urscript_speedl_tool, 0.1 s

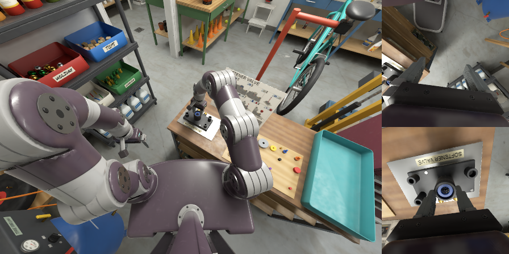R 49 744 525, -1 100 -1, -84 0 54, 49. L -256 577 220, 0 100 0, -100 0 -3, 94. Base. Camera 858, 0 88 48, 100 0 0

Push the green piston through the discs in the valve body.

speedl(in_tool([-0.002, -0.023, -0.069, 0.00, 0.00, 0.00]), a=5) # right
rq_move(200) # right
speedl(in_tool([0.000, 0.000, 0.000, 0.00, 0.00, 0.00]), a=5) # left
rq_move(0) # left
set_base([0.000, 0.000, 0.00])
